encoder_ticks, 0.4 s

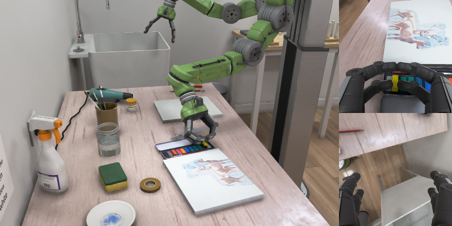R joints 0 -16 78 59 139 130 139, 559 -171 244, 31 10 -95, 95 -8 30, 126, tips 18 -74 147, 18 74 147, -18 74 147, -18 -74 147. L joints 29 3 30 54 101 109 -40, 370 553 33, -36 59 -72, 91 41 -12, 0, tips 18 8 130, 18 -5 130, -18 -12 131, -18 11 131. Torso joints 723. Base. Camera 474 1520 592, 2 -91 -42, -100 -2 0
2046,1868,2939,2723,3627,3527,3629,126,18,-74,147,18,74,147,-18,74,147,-18,-74,147,2373,2083,2386,2659,3199,3285,1588,0,18,8,130,18,-5,130,-18,-12,131,-18,11,131,723,0,0,2048

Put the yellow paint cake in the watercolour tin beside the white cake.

2046,1868,2939,2723,3627,3527,3629,126,18,-74,147,18,74,147,-18,74,147,-18,-74,147,2374,2090,2371,2650,3208,3266,1604,0,18,8,130,18,-2,128,-18,-7,129,-18,6,129,723,0,0,2048
